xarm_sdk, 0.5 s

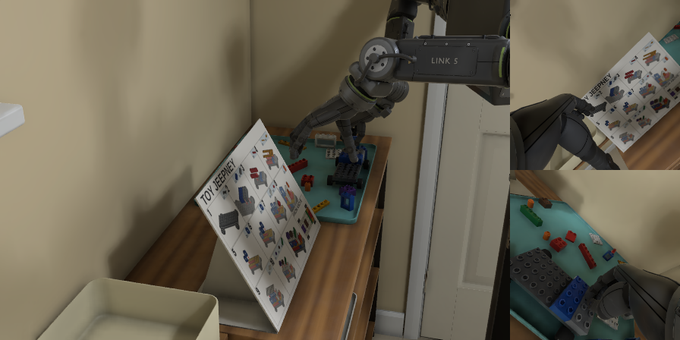R 257 -398 851, 0 0 -100, 93 -36 0, 0, tips 13 37 102, 19 44 104, 5 43 103, -8 33 53, -18 33 48. L 484 257 1118, 0 0 -100, -91 42 0, 81, tips 13 10 103, 18 -89 104, 3 -90 105, -11 -90 102, -24 -88 86. Base. Camera 722 1302 1570, -10 -91 -41, -99 12 -1
right.set_servo_cartesian([256.5, -397.6, 851.1, 180.0, -0.3, 68.8])
right.set_gripper_position(0)
right.move_thumb(13.0, 37.3, 102.4)
right.move_index(19.2, 44.0, 104.0)
right.move_middle(4.6, 43.0, 103.3)
right.move_ring(-8.3, 33.5, 53.3)
right.move_little(-17.7, 32.7, 47.9)
left.set_servo_cartesian([483.7, 257.4, 1117.7, 179.9, 0.0, -115.1])
left.set_gripper_position(850)
left.move_thumb(12.7, 10.4, 103.3)
left.move_index(17.7, -89.0, 104.2)
left.move_middle(3.3, -89.6, 105.2)
left.move_ring(-10.5, -90.1, 102.1)
left.move_little(-23.6, -87.9, 85.7)
base.move(0.0, 0.0, 0.0)

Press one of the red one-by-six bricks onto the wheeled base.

right.set_servo_cartesian([255.7, -396.7, 861.4, 179.8, -0.2, 68.8])
right.set_gripper_position(30)
right.move_thumb(13.0, 31.3, 104.4)
right.move_index(20.2, 47.0, 105.0)
right.move_middle(5.6, 47.0, 105.3)
right.move_ring(-8.3, 33.5, 55.3)
right.move_little(-17.7, 32.7, 49.9)
left.set_servo_cartesian([482.9, 258.2, 1118.2, 180.0, 0.0, -115.1])
base.move(0.0, -0.1, 0.0)
